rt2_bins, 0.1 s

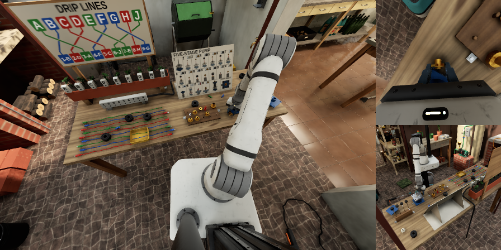R 543 -209 31, 0 0 -100, 58 81 0, 34. Base. Camera -8 146 788, 52 -3 -85, -5 -100 0

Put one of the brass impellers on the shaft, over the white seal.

0 126 128 134 130 132 123 199 128 128 128
